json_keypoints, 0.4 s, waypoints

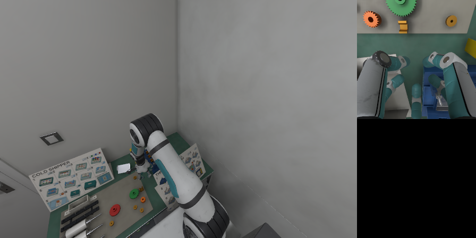R 559 84 144, -1 -4 -100, 60 -80 3, 46, tips 0 -31 146, 29 -9 146, 18 25 147, -18 25 146, -30 -10 147. Base. Camera 16 140 1033, 67 -44 -60, -55 -83 0
{"arm": {"points": [560.2, 89.5, 263.8, 539.6, 110.5, 142.8, 579.3, 57.9, 144.9], "thumb": [0.0, -31.3, 146.3], "index": [29.0, -9.3, 146.4], "middle": [18.0, 25.1, 146.7], "ring": [-17.9, 25.0, 146.3], "little": [-29.6, -9.7, 146.5]}, "base": [0.0, 0.0, 0.000]}

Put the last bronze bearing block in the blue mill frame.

{"arm": {"points": [522.5, 147.1, 190.6, 502.8, 173.6, 70.6, 542.7, 120.6, 70.6], "thumb": [0.0, -31.4, 146.2], "index": [28.6, -9.2, 146.3], "middle": [17.8, 25.0, 146.7], "ring": [-18.6, 25.4, 146.1], "little": [-29.1, -9.9, 145.9]}, "base": [0.0, 0.1, 0.000]}
